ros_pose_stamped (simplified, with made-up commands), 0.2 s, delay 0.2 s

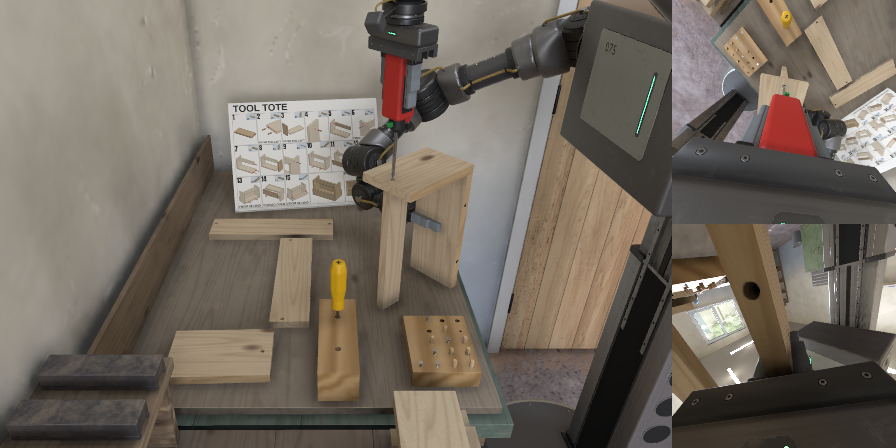R 377 -123 159, -63 77 0, -77 -63 0, 18. L 506 -20 473, -1 -2 -100, 60 -80 1, 42. Base. Camera 663 854 741, -5 -86 -51, -100 6 1
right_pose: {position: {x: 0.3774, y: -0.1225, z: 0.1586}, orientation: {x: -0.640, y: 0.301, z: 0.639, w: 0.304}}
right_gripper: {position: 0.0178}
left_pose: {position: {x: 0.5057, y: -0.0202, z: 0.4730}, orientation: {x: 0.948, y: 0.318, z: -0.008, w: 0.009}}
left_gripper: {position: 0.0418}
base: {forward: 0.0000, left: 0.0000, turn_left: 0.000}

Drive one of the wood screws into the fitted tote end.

right_pose: {position: {x: 0.3781, y: -0.1225, z: 0.1588}, orientation: {x: -0.643, y: 0.295, z: 0.638, w: 0.305}}
right_gripper: {position: 0.0002}
left_pose: {position: {x: 0.5069, y: -0.0208, z: 0.4595}, orientation: {x: 0.950, y: 0.312, z: -0.009, w: 0.005}}
left_gripper: {position: 0.0320}
